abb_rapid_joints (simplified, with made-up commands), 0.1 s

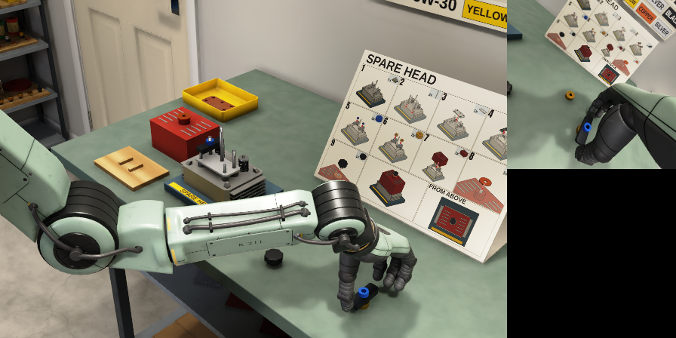R joints 48 30 66 24 -68 -42, 595 -427 43, 0 0 -100, 99 -15 0, 75, tips 20 9 149, 28 103 150, 5 103 150, -16 104 146. Torso joints 752. Base. Camera -167 -759 785, 68 51 -53, 59 -80 0
MoveAbsJ [47.5,29.8,66.5,23.9,-67.6,-42.1], v10, fine, tool0;
g_MoveTo 75.0;
Set_thumb [19.7,9.0,148.8];
Set_index [27.6,103.4,150.2];
Set_middle [5.1,103.0,150.2];
Set_ring [-16.0,103.6,145.5];
Set_torso [752.1];
Set_base [0.0,0.0,0.0];

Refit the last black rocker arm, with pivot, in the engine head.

MoveAbsJ [47.5,29.6,65.1,24.2,-66.0,-42.8], v80, fine, tool0;
g_MoveTo 63.0;
Set_thumb [19.7,13.0,148.8];
Set_index [27.6,93.4,150.2];
Set_middle [5.1,98.0,150.2];
Set_ring [-16.0,98.6,145.5];
